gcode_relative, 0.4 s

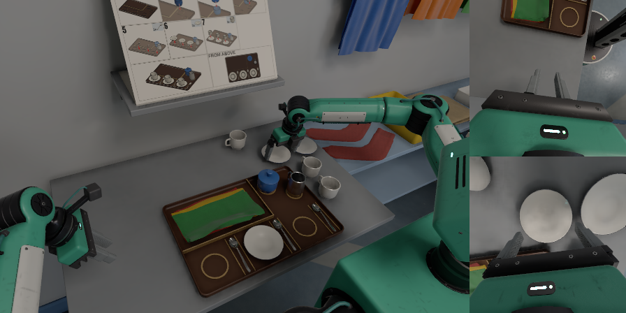R 681 -152 38, 17 1 -99, 1 -100 0, 110. L 444 487 156, 1 -49 -87, -100 0 -1, 30. Base. Camera 0 461 774, 65 -39 -65, -46 -88 8

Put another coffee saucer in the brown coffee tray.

T1 G91 G1 X0.0 Y0.0 Z-4.5
